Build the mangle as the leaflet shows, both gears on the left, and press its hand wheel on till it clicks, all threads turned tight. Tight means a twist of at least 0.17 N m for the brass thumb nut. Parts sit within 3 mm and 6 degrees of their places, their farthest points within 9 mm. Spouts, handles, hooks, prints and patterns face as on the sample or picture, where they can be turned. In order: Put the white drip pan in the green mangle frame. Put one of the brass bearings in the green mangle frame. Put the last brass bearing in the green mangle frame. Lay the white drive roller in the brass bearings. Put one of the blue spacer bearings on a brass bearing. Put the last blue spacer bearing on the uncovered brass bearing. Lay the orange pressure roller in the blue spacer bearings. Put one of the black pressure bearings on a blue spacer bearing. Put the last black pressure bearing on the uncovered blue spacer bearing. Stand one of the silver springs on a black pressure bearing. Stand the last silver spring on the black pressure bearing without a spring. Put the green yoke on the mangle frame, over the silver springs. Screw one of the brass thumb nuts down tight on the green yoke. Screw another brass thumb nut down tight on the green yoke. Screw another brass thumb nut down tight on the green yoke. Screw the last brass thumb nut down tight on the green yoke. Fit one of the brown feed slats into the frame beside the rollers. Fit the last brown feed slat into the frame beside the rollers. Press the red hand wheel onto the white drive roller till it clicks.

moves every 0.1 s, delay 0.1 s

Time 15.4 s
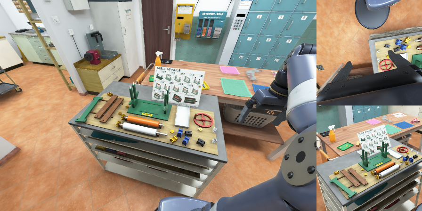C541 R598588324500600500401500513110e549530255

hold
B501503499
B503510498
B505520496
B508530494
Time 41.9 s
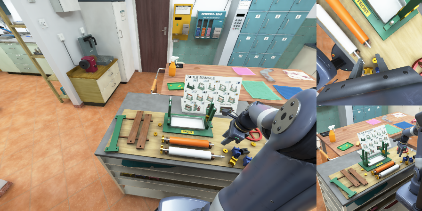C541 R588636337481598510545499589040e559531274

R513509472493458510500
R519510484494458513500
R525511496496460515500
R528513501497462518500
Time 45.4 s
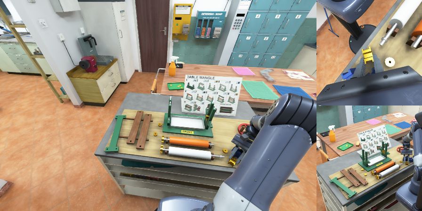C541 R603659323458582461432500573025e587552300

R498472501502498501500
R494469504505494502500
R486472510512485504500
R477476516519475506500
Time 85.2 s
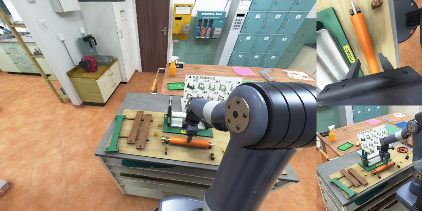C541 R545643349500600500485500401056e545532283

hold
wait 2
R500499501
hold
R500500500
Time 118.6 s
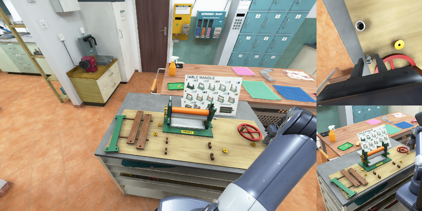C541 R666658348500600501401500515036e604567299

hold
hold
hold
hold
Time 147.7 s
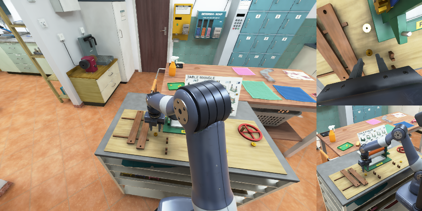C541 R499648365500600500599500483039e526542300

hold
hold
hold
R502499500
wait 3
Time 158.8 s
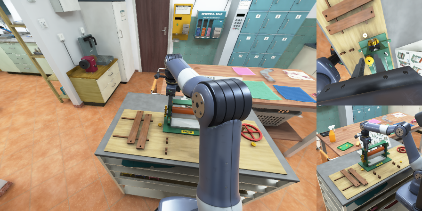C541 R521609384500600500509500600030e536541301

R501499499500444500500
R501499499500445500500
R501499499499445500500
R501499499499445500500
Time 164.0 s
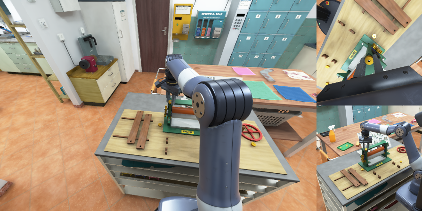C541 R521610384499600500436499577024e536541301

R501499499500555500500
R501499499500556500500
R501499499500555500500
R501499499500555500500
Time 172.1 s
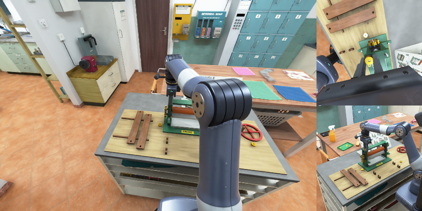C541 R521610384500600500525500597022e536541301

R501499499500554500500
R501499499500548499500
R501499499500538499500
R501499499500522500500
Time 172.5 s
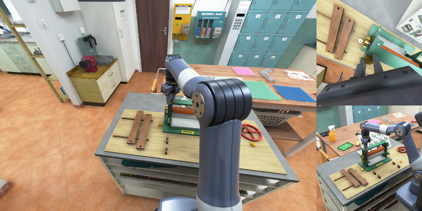C541 R521610384500600500585500552022e536541301

hold
hold
hold
R501499499500500500510
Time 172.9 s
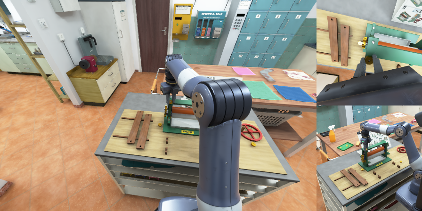C541 R521610384500600500594500534022e536541301

R501499499500500500508
hold
hold
R500499498500492500500
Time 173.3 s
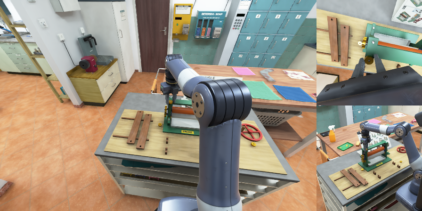C541 R521610384500600500594500534030e536541301

R500499498500477500500
R501499499500463500500
R501500499500453500500
R501500499500447500500
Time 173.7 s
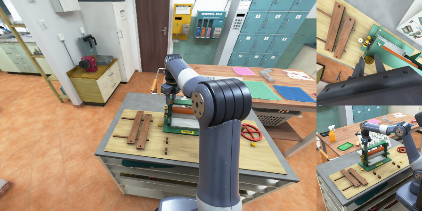C541 R521610384500600500573500569030e536541301

R501499499500446501500
R501499499500444501500
R501499499500445500500
R500499499500444500500
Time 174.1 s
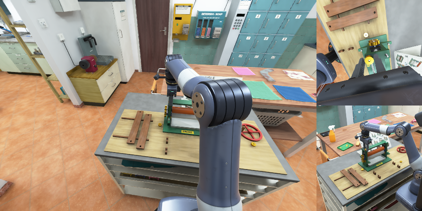C541 R521610384500600500499500600030e536541301

R500499499500445500500
R501499499500446500500
R501499499500445501500
R501499499500445501500
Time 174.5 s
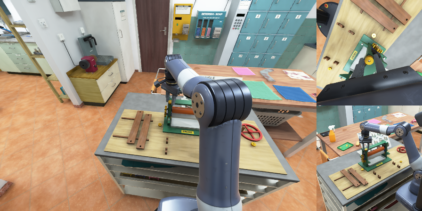C541 R521610384500600500426500567030e536541301

R501499499500444500500
R501499499500445500500
R501500499500444500500
R501500499500446500500
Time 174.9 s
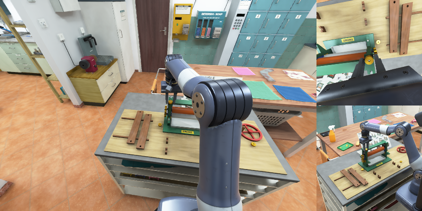C541 R521610384500600500400500490030e536541301

R500499499500444500500
R500499499500445500500
R501499499500445500500
R501499499500444500500
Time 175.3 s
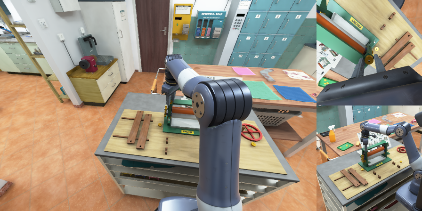C541 R521610384500600500440500420030e536541301

R501499499500444500500
R501500499500444500500
R501500499500445500500
R501499499500446500500
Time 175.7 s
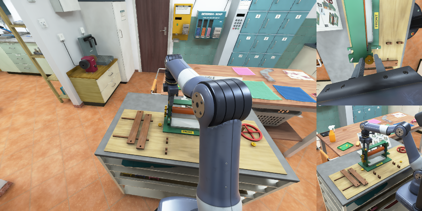C541 R521610384500600500519500402030e536541301

R500499499500445500500
R500499499500444501500
R501499499500445501500
R501499499500450500500
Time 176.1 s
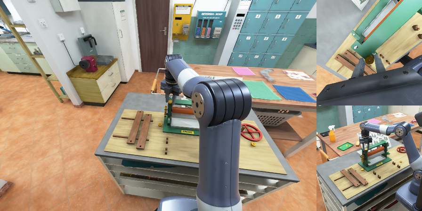C541 R521610384499600500585500448030e536541301

R501499499500457500500
R501499499500470500500
R501499499500486500500
hold
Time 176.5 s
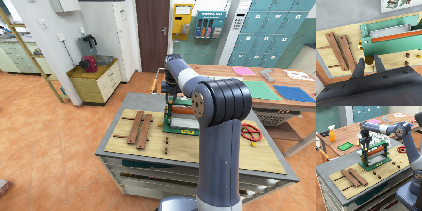C541 R521610384500600500600500500030e536541301

hold
R501500499501500500488
hold
hold
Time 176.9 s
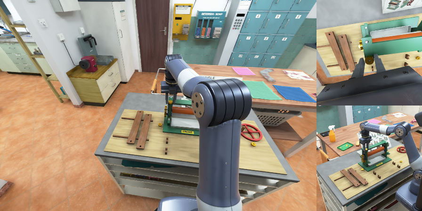C541 R521610384500600500600500501026e536541301

hold
R500499499500506500500
R500499499500516500500
R500499499500529501490
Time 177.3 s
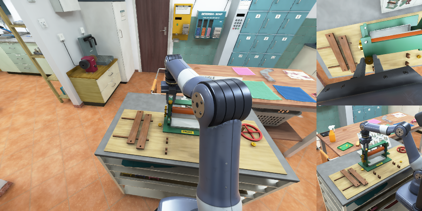C541 R521610384500600500600500495024e536541301

R500499499500542500500
R500499499500549500500
R500499499500551500500
R500499499500553500500
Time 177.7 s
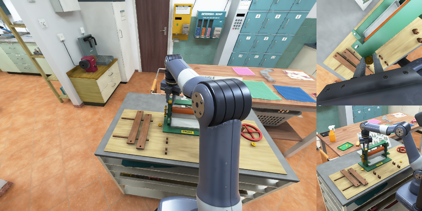C541 R521610384500600500578500438024e536541301

R501499499500553500500
R501499499500552500500
R501499499500553500504
R501499499500549500500
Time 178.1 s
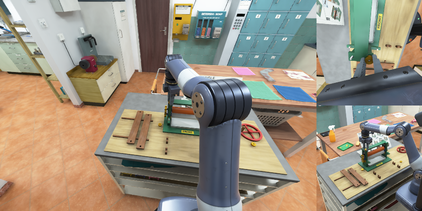C541 R521610384500600500513500401023e536541301

R501499499500537500490
R501499499500523500490
R501499499500511500490
hold
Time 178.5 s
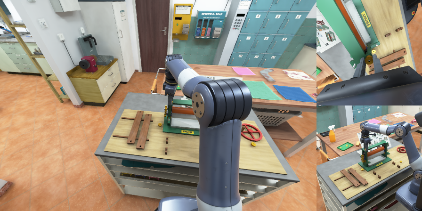C541 R521610384500600500467500406023e536541301

hold
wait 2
R500499499500511500500
R500499499500523500500
R501499499500536500500
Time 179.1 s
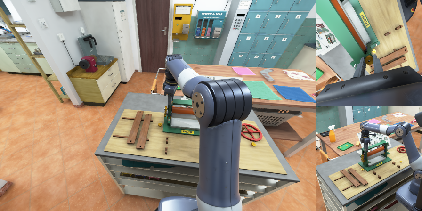C541 R521610384500600500459500409023e536541301

R501499499500547500504
R501499498500554500500
R501499498500554500490
R501500499500554500490
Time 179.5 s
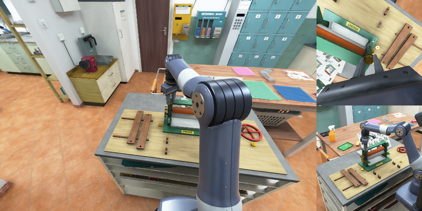C541 R521610384500600500414500449024e536541301

R500500499500553500500
R501500499500553500500
R501499499500551500490
R501499499500543500500
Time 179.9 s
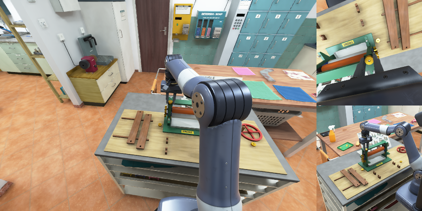C541 R521610384500600500403500526024e536541301

R501499499500530500500
R500499499500517500500
hold
hold
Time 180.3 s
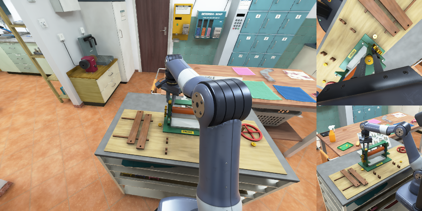C541 R521610384500600500425500566023e536541301

R501500499501502500510
R501500499501502500509
hold
hold
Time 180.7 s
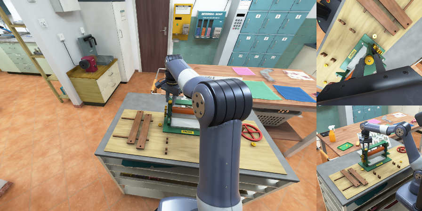C541 R521610384500600500426500567032e536541301

R500497499
R500488499
R502480498500498500507
R511478493500491500500
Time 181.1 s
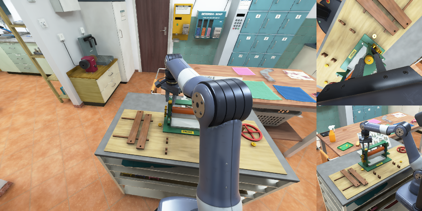C541 R521608384500600500426500568032e536541301

R522483486500481500500
R533498479500470500500
R539514475500463500500
R543521473500459500500
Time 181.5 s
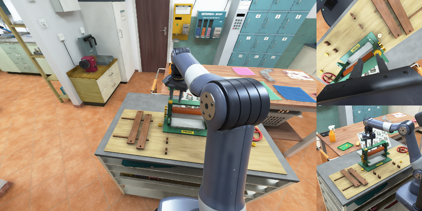C541 R529603379500600500411500545039e540537295

R544522473500458500500
R544522473500458500500
R544521473500458500500
R543521473500459500500
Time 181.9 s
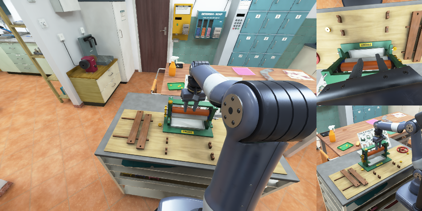C541 R548613367499600501401499485039e546533285

R543522472500458499500
R543521473500458499500
R544522473500457499500
R543521474500458500500
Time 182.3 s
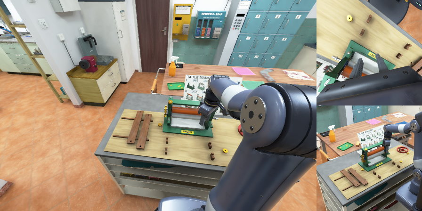C541 R567622356499600501429500430039e551531279

R543521474500459500500
R543522473500458499500
R542523474500459499500
R538527477500463499500
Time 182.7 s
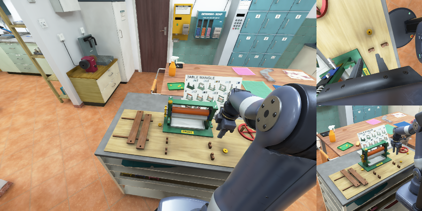C541 R585632344499600500483500401039e556531277

R531532482500470499500
R517530489500483499500
R505523496500494500500
R500512499
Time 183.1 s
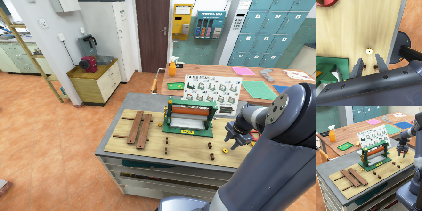C541 R598645336500600500526500403039e563533281

R500504500
hold
hold
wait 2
R499499500
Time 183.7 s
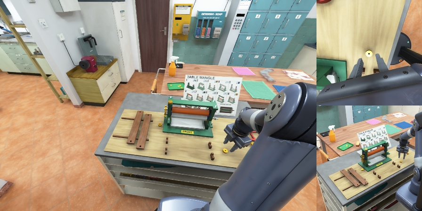C541 R598648336499600500527500404039e564534283

hold
R499500500
R500500500
hold
hold
